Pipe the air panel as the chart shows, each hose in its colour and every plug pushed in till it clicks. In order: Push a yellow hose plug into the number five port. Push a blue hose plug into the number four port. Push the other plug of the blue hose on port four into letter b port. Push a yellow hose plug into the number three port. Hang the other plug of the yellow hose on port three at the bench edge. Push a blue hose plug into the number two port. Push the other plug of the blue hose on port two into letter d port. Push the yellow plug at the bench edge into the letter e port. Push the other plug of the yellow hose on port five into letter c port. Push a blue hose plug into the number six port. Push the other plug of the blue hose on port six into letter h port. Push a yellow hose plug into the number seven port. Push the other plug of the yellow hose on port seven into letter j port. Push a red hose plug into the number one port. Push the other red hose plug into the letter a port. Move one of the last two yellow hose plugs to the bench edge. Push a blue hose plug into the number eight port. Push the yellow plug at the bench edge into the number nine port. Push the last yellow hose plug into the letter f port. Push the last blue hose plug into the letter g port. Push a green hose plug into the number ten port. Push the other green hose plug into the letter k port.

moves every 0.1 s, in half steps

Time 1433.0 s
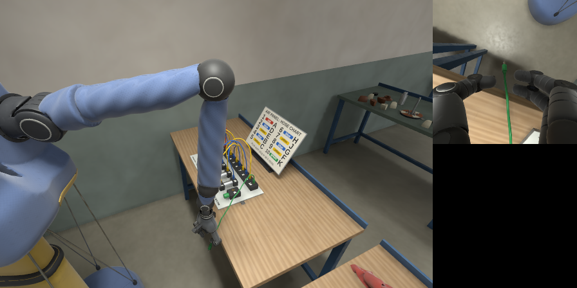C534 R486743406500600500431500572030t500473658i515526660m485526661e496548405

R490462537500502500500
R495472545
R497484546
R499492536
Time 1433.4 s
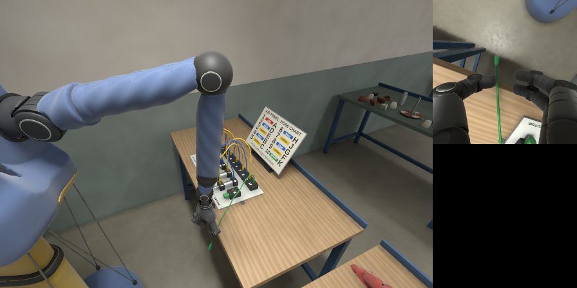C534 R485738415500600500432500573030t500473658i515526660m485526661e494542404

R500496522
hold
hold
hold
hold
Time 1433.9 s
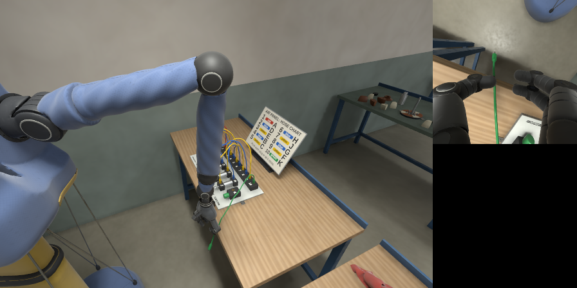C534 R485738417500600500432500573030t500473658i515526660m485526661e494542404

hold
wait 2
R491500484
R483506466
R478518446504502500500
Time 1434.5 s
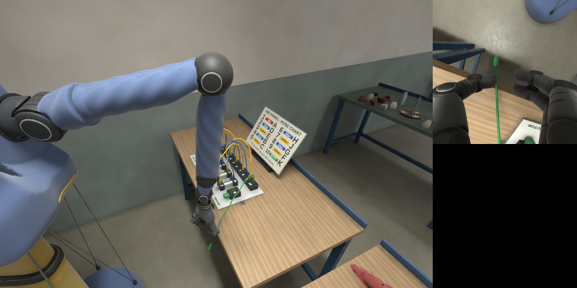C534 R483739413500600500432500573030t500473658i515526660m485526661e494543404

R474532439510506497500
R478548440511508498500
R485560449511510498500
R498570471511508498500
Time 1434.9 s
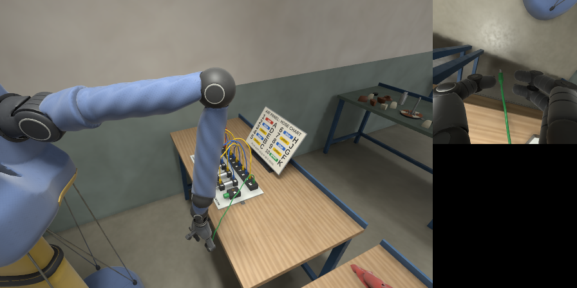C534 R480749403501600507436495576030t500473658i515526660m485526661e497554405

R508572490509506499500
R515558506507504498500
R517536513
R511514511
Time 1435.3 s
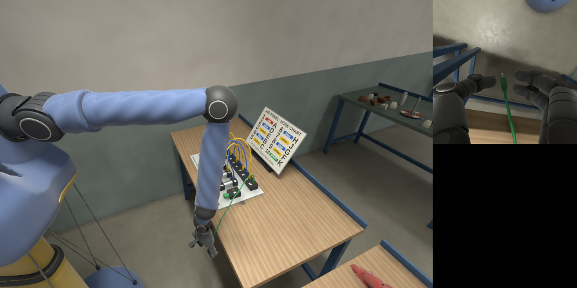C534 R483761403502599512438492578030t500473658i515526660m485526661e498567407

hold
hold
R498498499
hold
hold
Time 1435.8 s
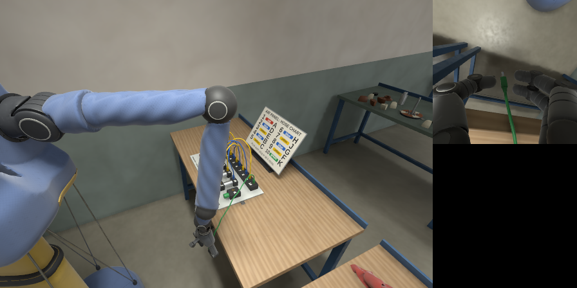C534 R483762403502599512438492578030t500473658i515526660m485526661e498568407

hold
hold
R506506507497502503500
R514516514494502504500
R519522518491502507500
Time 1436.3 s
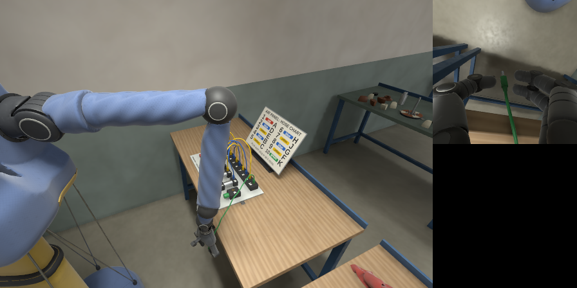C534 R485764405500600510439493579030t500473658i515526660m485526661e498569407

R519520518490502509500
R518514515493502508500
R511508511497502503500
R505502504
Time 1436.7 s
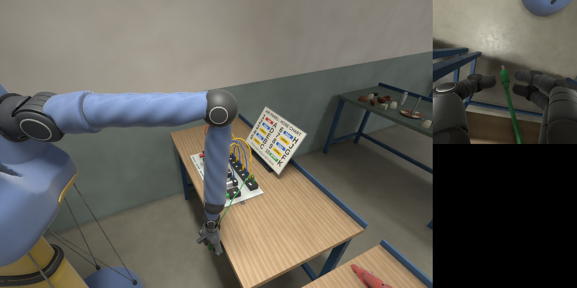C534 R489767408496600505440493580030t500473658i515526660m485526661e499571408

hold
hold
hold
Rt500506500i500495500m500494499
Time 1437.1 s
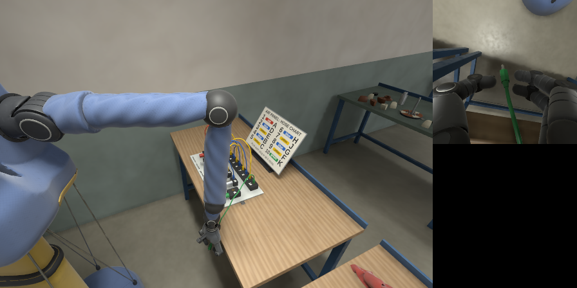C534 R489768408496600505440493580030t500473658i515525660m485526661e499571408

hold
Ri500495500
Rt500503500i500495500m500495500
Ri500495500m500495500
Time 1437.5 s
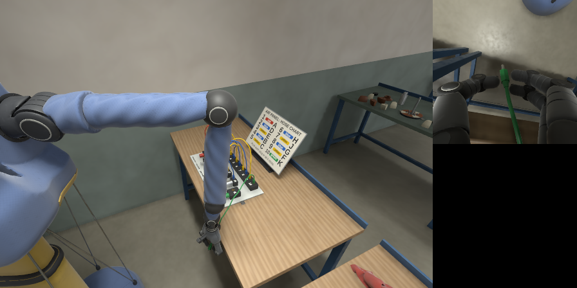C534 R489768408496600505440493580017t500479658i515519660m485519660e499571408

Rt500502500i500495500m500495500
Rt500503500i500495500m500495500
Rt500504500i500496500m500496500
Rt500504500i500497500
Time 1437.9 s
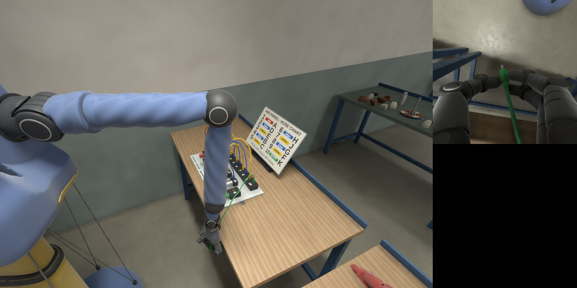C534 R489768408496600505440493580009t500482659i515514660m485513660e499571408

Rt500499500i500499500m500500499
Rt500506495i500493496m500495497
Rt500514491i500488493m500489494
Rt500517490i500486492m500487493
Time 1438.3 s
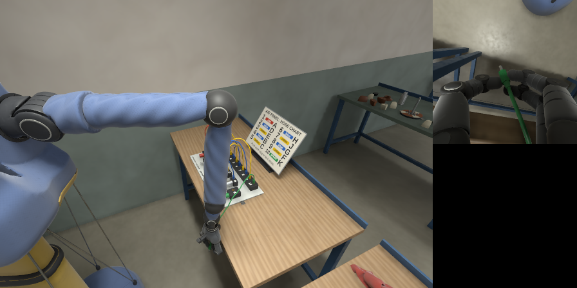C534 R489768408496600505440493580002t500485656i515513659m485508657e499571408

Rt500512493i500487493m500492496
Rt500511495i500486494m500496500
Rt500507497i500488495m500500502
Rt500505498i500490496m500503502
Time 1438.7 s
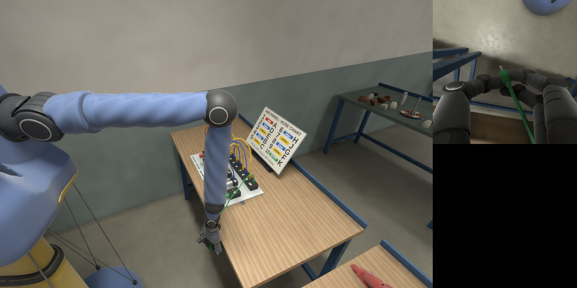C534 R489768408496600505440494580000t500488657i515514660m485502655e499571408

Rt500502499i500492497m500504503
Rt500501500i500493498m500505503
Rt500499500i500494497m500504502
Ri500495498m500504502
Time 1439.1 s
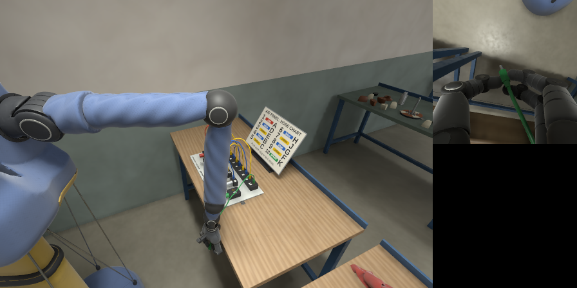C534 R489768408496600505440494580003t500485658i515513661m485507658e499571408

hold
Rt500501500i500496498m500502501
Rt500501500
Rm500501500
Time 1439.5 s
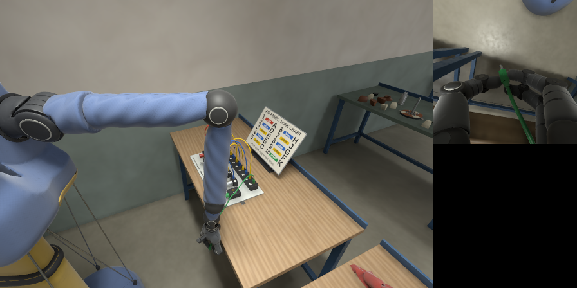C534 R489768408496600505440494580005t500484659i515513661m485509659e499571408

hold
hold
Rt500502499
R493492495i500495498m500499500
